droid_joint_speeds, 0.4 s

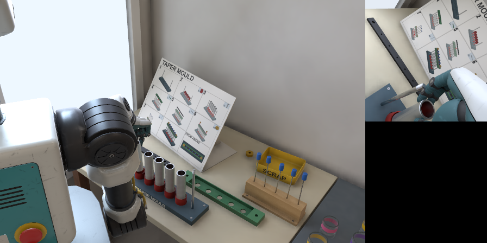R joints 11 7 104 -20 -91 34, 451 -339 934, -10 -6 -99, 76 -65 -4, 21, tips 16 29 124, 25 64 126, 7 65 126, -10 43 56, -22 41 51. Torso joints 431. Base. Camera -556 -111 1729, 77 -30 -56, -36 -93 1

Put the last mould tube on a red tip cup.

[-0.02, -0.02, -0.02, -0.06, 0.05, -0.01, 0.94, 0.000, 0.000, 0.000, 0.000, 0.000, 0.000, 0.000, 0.000, 0.000, 0.000, 0.000, 0.000, 0.000, 0.000, 0.000, 0.000, 0.000, 0.000, 0.000]
